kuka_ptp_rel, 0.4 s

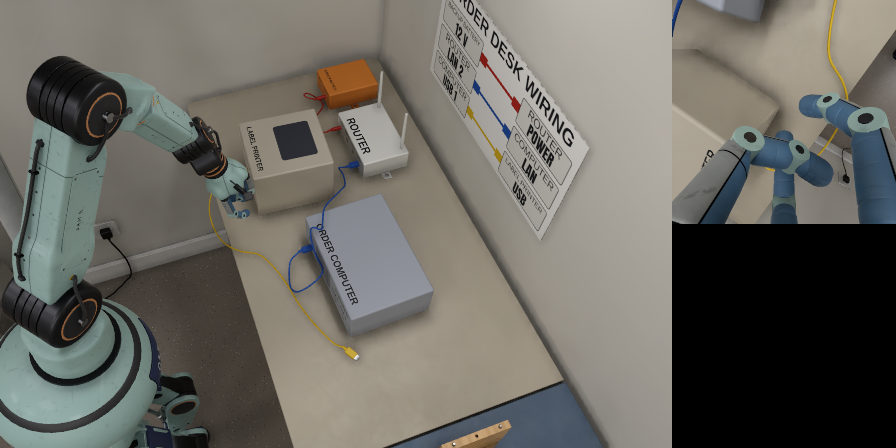R joints -41 21 127 -54 23 -84, 371 242 153, 35 -4 -94, -93 10 -35, 34, tips 0 28 102, 20 11 147, -20 12 147. Torso joints 304. Base. Camera 273 -611 1308, 19 52 -83, 94 -33 1

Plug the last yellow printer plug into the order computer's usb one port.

GRIP(33.7)
SET_base({forward 3.5, left -69.4, turn_left -0.02})
